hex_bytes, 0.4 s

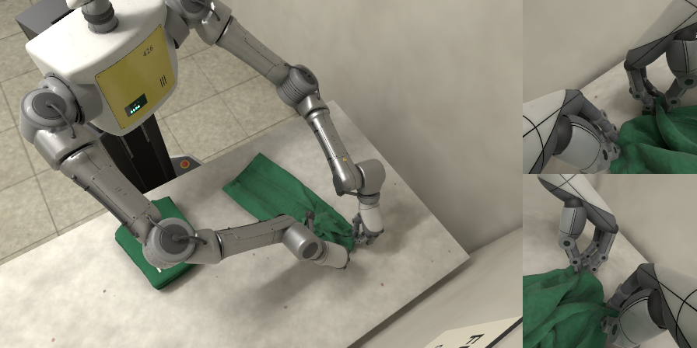R 256 1145 318, 5 98 18, 96 0 -28, 0, tips 19 50 130, 21 64 135, 6 63 134, -11 59 131. L 340 1137 379, -13 99 -5, -40 0 92, 0, tips 18 -48 132, 26 -61 135, 6 -59 135, -11 -54 131. Base. Camera 1165, 3 89 46, 100 -3 0

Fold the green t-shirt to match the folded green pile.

8117FD7BD800800800FFF80080080080080080080080080080080080080E8067DC800800800FFF800800800800800800800800800800800800800800800
